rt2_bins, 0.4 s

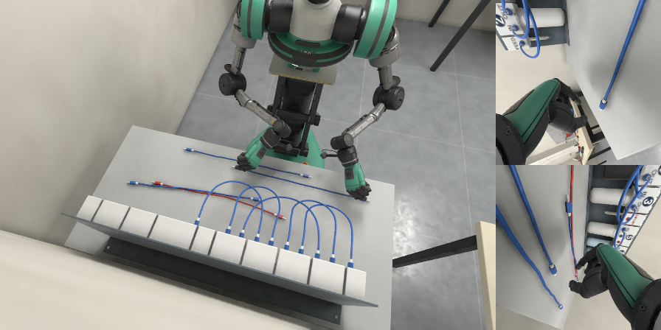R 466 -162 70, 4 -80 -60, 100 7 -2, 15, tips 15 26 124, 15 68 126, 6 44 74, -10 40 66, -21 39 60. L 471 336 70, 5 80 -60, -100 9 3, 15, tips 15 -26 124, 15 -68 125, 6 -44 74, -10 -40 66, -21 -39 59. Base. Camera 933 27 1022, -43 -14 -89, -27 96 -2

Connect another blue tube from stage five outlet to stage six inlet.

0 127 128 124 127 128 121 215 128 128 128 128 128 128 128 128 128 128 128 128 128 128 128 127 130 124 129 128 136 216 128 128 128 128 128 128 128 128 128 128 128 128 128 128 128 128 128 128
